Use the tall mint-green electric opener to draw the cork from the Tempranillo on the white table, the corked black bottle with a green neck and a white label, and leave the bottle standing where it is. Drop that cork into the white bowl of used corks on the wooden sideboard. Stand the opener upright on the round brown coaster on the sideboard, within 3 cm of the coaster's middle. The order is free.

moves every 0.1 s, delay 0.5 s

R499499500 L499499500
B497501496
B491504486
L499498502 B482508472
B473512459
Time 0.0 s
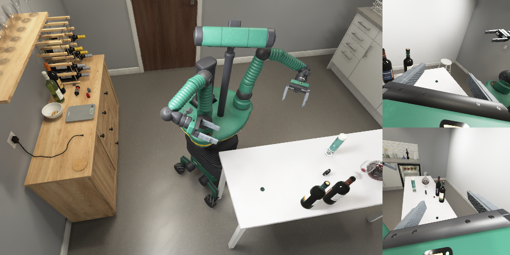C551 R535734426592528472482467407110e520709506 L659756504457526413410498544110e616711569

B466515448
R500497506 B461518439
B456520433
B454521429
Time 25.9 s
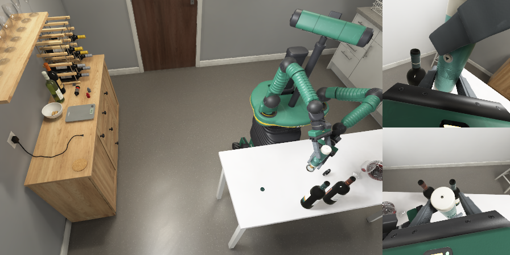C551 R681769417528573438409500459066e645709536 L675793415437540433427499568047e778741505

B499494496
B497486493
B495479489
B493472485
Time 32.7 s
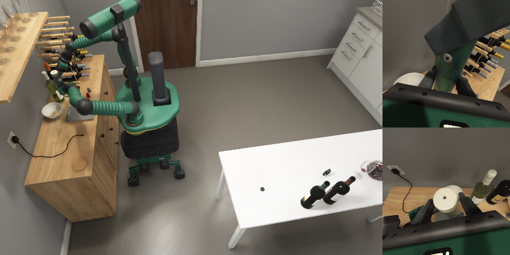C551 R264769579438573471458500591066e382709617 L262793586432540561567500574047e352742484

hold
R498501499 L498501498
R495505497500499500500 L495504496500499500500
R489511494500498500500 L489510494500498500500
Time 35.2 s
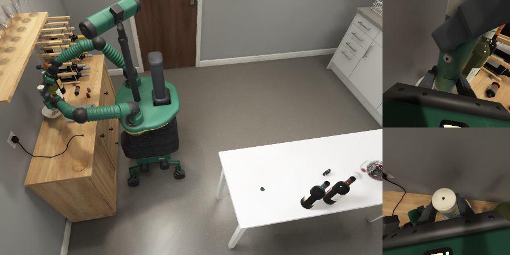C551 R236790566440573468452500588047e350719610 L234815572428540557562500578047e339762486

hold
hold
hold
hold
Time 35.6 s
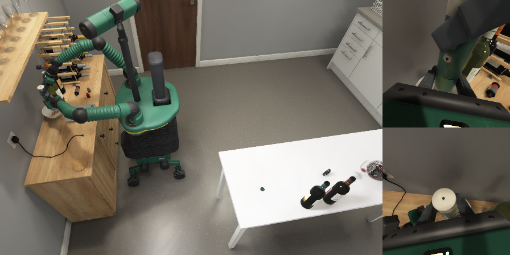C551 R236790566440573468452500588047e350719610 L234815572428540557562500578047e339762486

hold
hold
hold
hold
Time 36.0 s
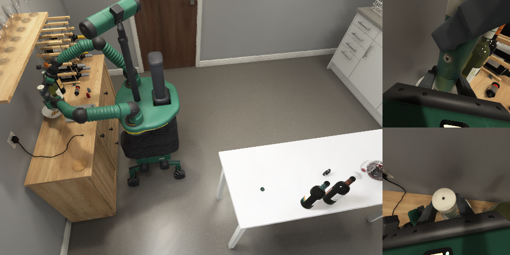C551 R236790566440573468452500588047e350719610 L234815572428540557562500578047e339762486

hold
hold
hold
hold
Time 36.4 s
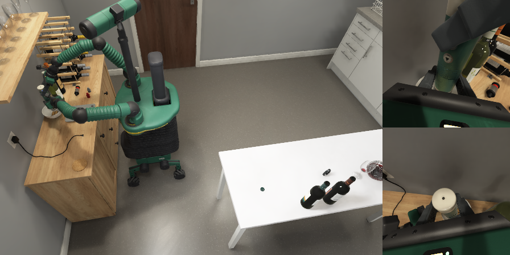C551 R236790566440573468452500588047e350719610 L234815572428540557562500578047e339762486

hold
hold
hold
hold
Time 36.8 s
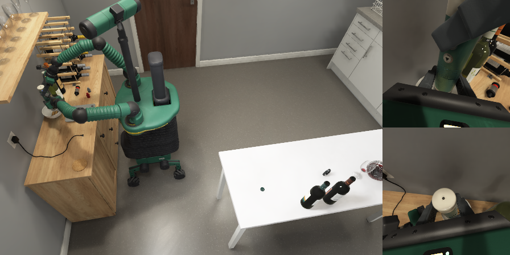C551 R236790566440573468452500588047e350719610 L234815572428540557562500578047e339762486

hold
hold
hold
hold
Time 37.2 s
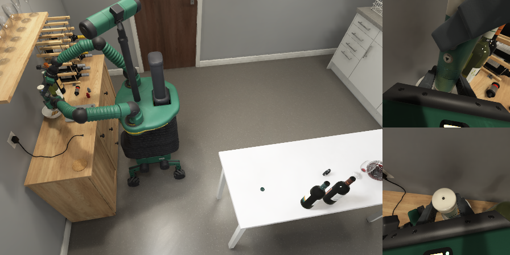C551 R236790566440573468452500588047e350719610 L234815572428540557562500578047e339762486

hold
hold
hold
hold
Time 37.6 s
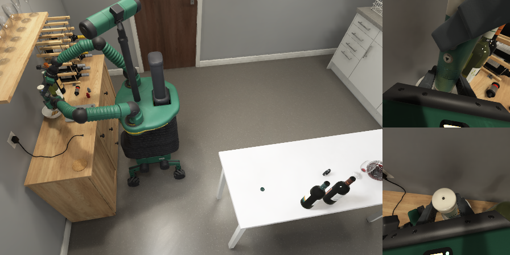C551 R236790566440573468452500588047e350719610 L234815572428540557562500578047e339761486

hold
hold
hold
hold
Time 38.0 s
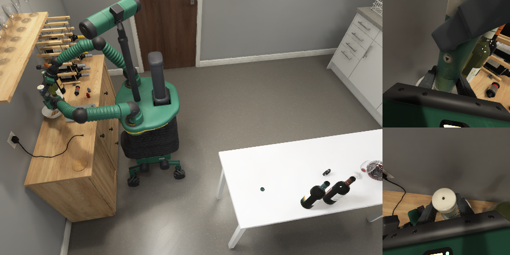C551 R236790566440573468452500588047e350719610 L234815572428540557562500578047e339761486

hold
hold
hold
hold
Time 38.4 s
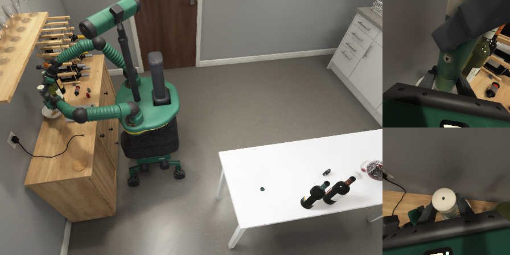C551 R236790566440573468452500588047e350719610 L234815572428540557562500578047e339761486

hold
hold
hold
hold
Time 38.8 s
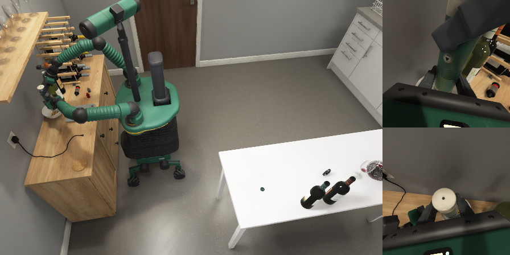C551 R236790566440573468452500588047e350719610 L234815572428540557562500578047e339761486

hold
hold
hold
hold
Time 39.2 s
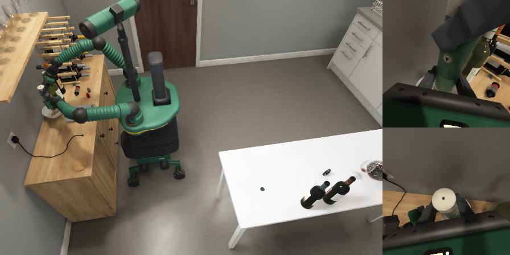C551 R236790566440573468452500588047e350719610 L234815572428540557562500578047e339761486

hold
hold
hold
hold
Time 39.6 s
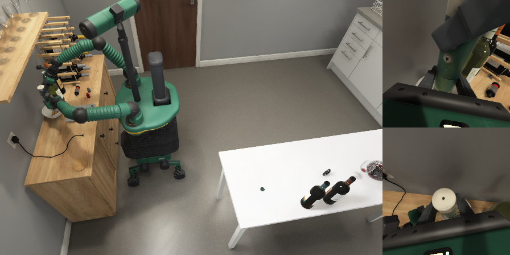C551 R236790566440573468452500588047e350719610 L234815572428540557562500578047e339761486

hold
hold
hold
hold
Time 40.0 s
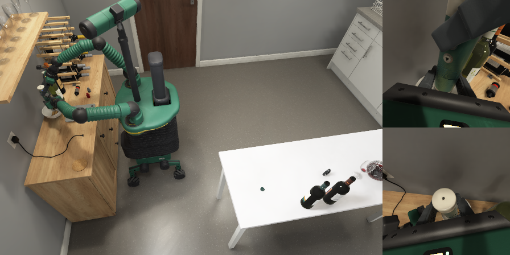C551 R236790566440573468452500588047e350719610 L234815572428540557562500578047e339761486

hold
hold
hold
hold
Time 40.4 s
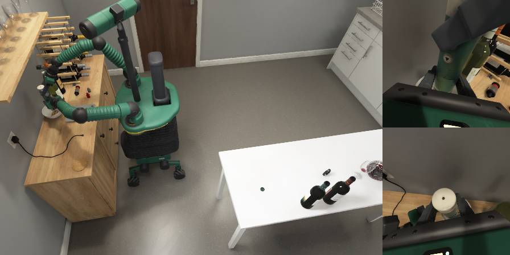C551 R236790566440573468452500588047e350719610 L234815572428540557562500578047e339761486

hold
hold
hold
hold
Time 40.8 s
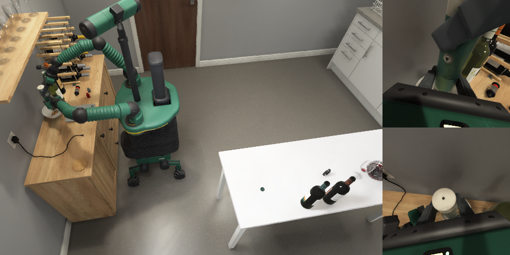C551 R236790566440573468452500588047e350719610 L234815572428540557562500578047e339761486

hold
hold
hold
R502498501500500500533
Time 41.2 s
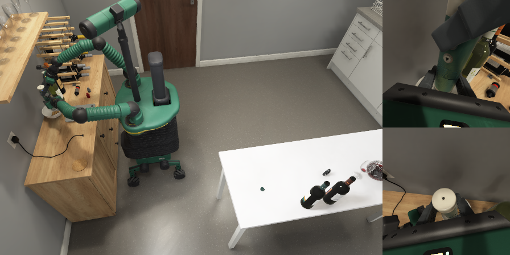C551 R236790566440573468452500588047e350719610 L234815572428540557562500578047e339761486

R504498502
R509496505 L502497499
R515493507 L504497497
R523490509500498500500 L509497490
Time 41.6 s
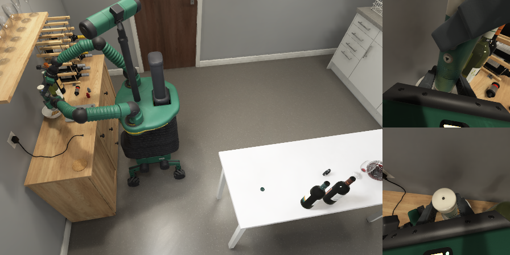C551 R236790566440573468452500588047e350719610 L234815572428540557562500578047e339761486

R531487510500495500500 L513496483500499500500
R540485510500492500500 L519495474
R546482509500490499500 L524495467500499500500
R550479506500487499500 L529496460500499500500
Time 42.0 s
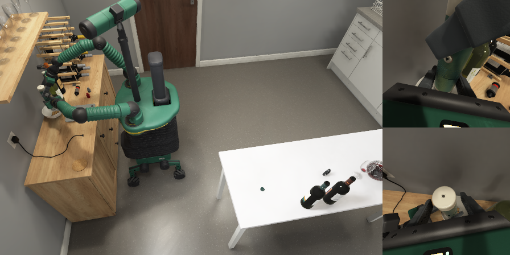C551 R238790567440573468452500588080e351718611 L234815572428540557562500578047e340761486

R552476503501484499500 L531498456501498500500
R550473502501483499500 L532500453501498499500
R547471502501484498500 L532501453500498499500
R540473502500486498500 L532502453
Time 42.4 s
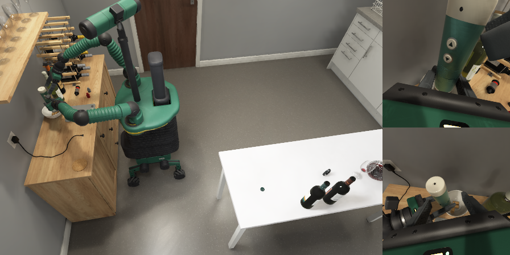C551 R252785571442573463445499584080e367712616 L239814563427540556561501579047e347760475

R532477502500488499500 L532504454500498500500
R522484501500492499500 L532504454500498500500
R514489501500495499500 L532504454500498499500
R508493501500497499500 L532504454500498499500
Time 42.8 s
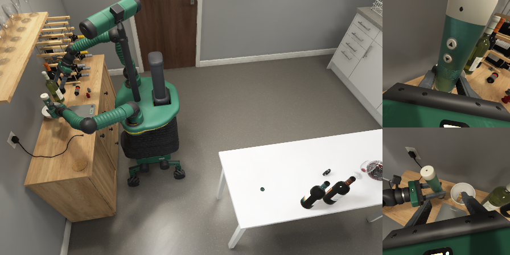C551 R270776572450573454431499572080e380709617 L250814547426540554559500581047e359761464

L532504454500498499500
L532503454500498500500
L532503454500498500500
L532503454500498499500
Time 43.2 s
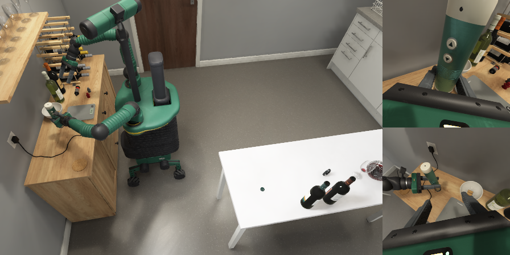C551 R284767572459574447420499560080e390709617 L263815526424539551556501583047e378761453

L532504454500498499500
L532503454500498500500e534498504
L532504454500498500500e531499505
L531504455500498499500e526499505
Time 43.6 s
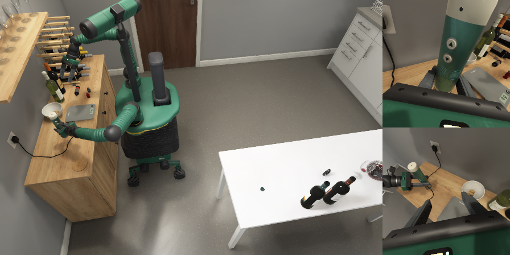C551 R286766572461574446419500558080e390709617 L276817506422540549553500585047e397759449

L530505457500498499500e521500505
L527507461
L524508466500499500500
L519508473
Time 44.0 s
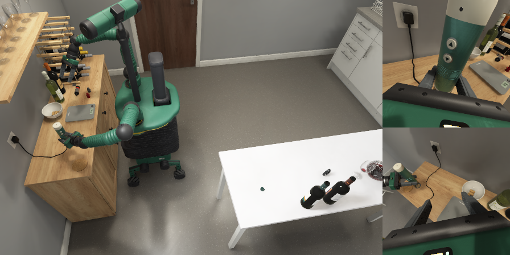C551 R286766572461574446419500558080e390709617 L289819486421540546551500586047e413757450

L514507481
L509505488
L506502493
R501499502
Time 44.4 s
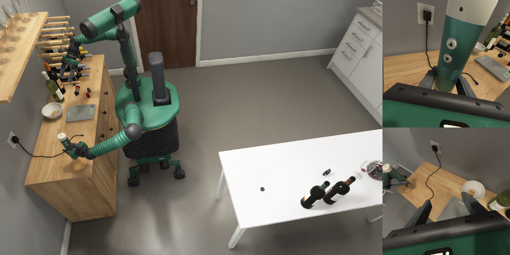C551 R286766572461574446419500558080e390709617 L301822467420540544548500588047e423757452

hold
L501498501
hold
hold
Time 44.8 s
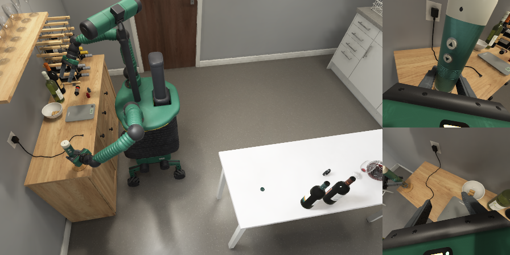C551 R286766572461574446419500558080e390709617 L307826458420540544548500588047e426759452

hold
L501497502
R501499503
R501499504 L501497502
L501497502
R501498502
hold
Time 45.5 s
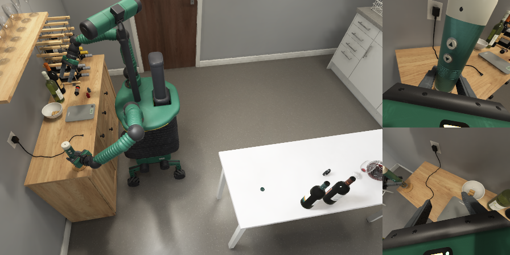C551 R286766572461574446419500558080e390709617 L308827457420540544548500588047e426760452

hold
L500500502
L499503504
L498506505
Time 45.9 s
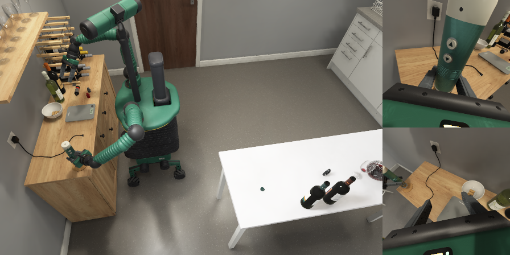C551 R286766573461574446419500558080e390709617 L308827457420540544548500588047e426760452

L498509505
L498509504
L499508503
L500507502
L501505502
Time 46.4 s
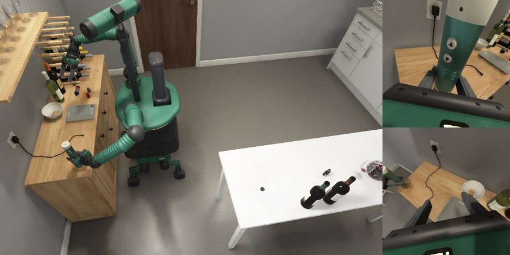C551 R286766573461574446419500558080e390709617 L307828458420540544548500588047e425760451

L501502501
L501501501
L501502500500499500500
hold
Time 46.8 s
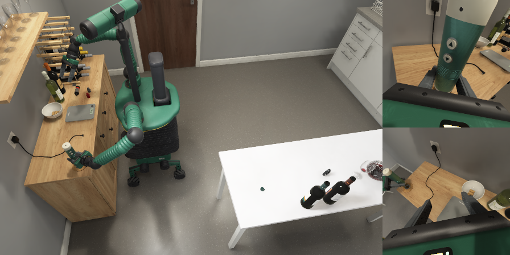C551 R286766573461574446419500558080e390709617 L306834459420540544548500588047e424764450

hold
L501502501500500500533
hold
hold
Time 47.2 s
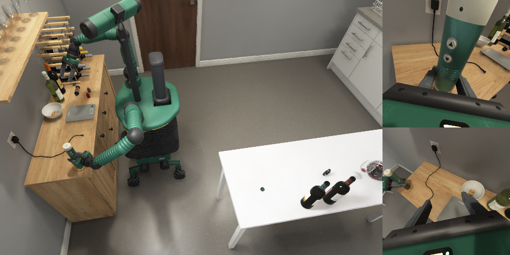C551 R286766573461574446419500558080e390709617 L306834459420540544548500588047e424765449

hold
L502497501500500500530
L503496500
L506494498
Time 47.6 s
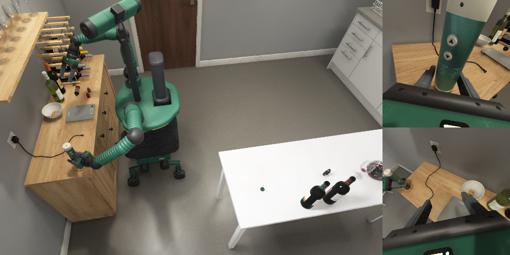C551 R286766573461574446419500558080e390709617 L306835459419541543548500588064e424765449

L511490495
L516486493
L522481491
L527476488
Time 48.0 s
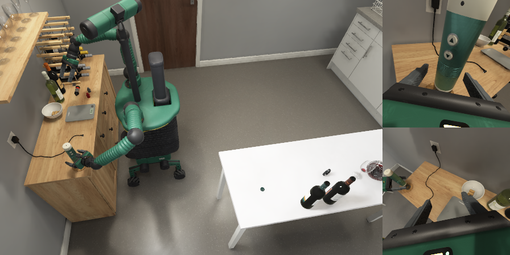C551 R286766573461574446419500558080e390709617 L306835459419540543548500588101e424765449

L530473486
L531471485e518485515
L529473486
L524478489
